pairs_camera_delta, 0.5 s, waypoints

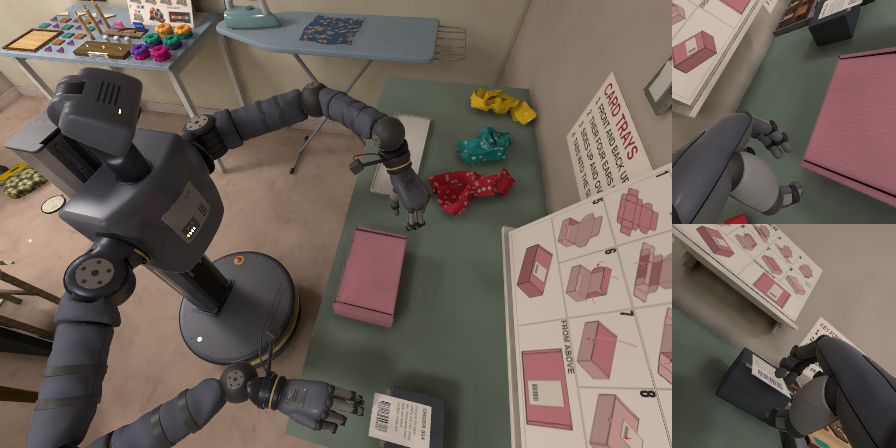R 27 358 619, 74 50 45, 63 -29 -72, 34, tips 15 21 125, 23 70 125, 6 70 125, -10 40 66, -22 39 60. L 173 -14 800, 6 56 83, -54 -68 50, 36, tips 15 -21 124, 23 -72 125, 6 -73 125, -10 -40 66, -21 -39 60. Base. Camera 1605, -6 -56 -83

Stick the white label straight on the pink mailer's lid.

R: position x=-1 y=+4 z=-1 rotation rx=-0.2 ry=+0.7 rz=+0.0 grip=-3 thumb thumb_x=+0 thumb_y=+3 thumb_z=+0 index index_x=+1 index_y=+0 index_z=+0 middle middle_x=+0 middle_y=-1 middle_z=+0 ring ring_x=-1 ring_y=+0 ring_z=+0 little little_x=+0 little_y=+0 little_z=+0 | L: position x=+0 y=+0 z=+0 grip=-1 thumb thumb_x=+0 thumb_y=+0 thumb_z=+0 index index_x=+0 index_y=+0 index_z=+0 middle middle_x=+0 middle_y=+0 middle_z=+0 ring ring_x=+0 ring_y=+0 ring_z=+0 little little_x=+0 little_y=+0 little_z=-1 | base forward=+0 left=+0 turn_left=+0.0
